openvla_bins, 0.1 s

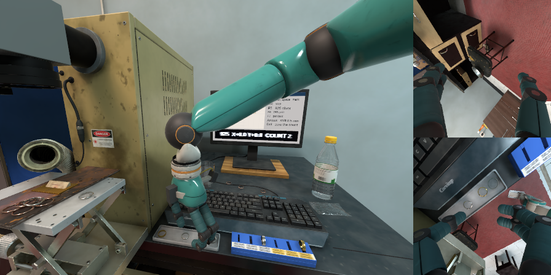R -37 216 357, 2 97 23, 68 15 -72, 52, tips 0 -36 136, 12 34 135, -12 33 134. L -252 511 -192, -42 41 81, -24 81 -54, 126, tips 0 75 145, 12 -74 147, -12 -74 147. Base. Head -36 12. Camera 1073, 0 -98 -21

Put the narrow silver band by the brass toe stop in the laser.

124 125 131 129 116 123 74 128 128 128 128 125 128 128 125 128 128 128 128 128 128 128 255 128 128 128 128 128 128 128 128 128 128 128 128 128 128
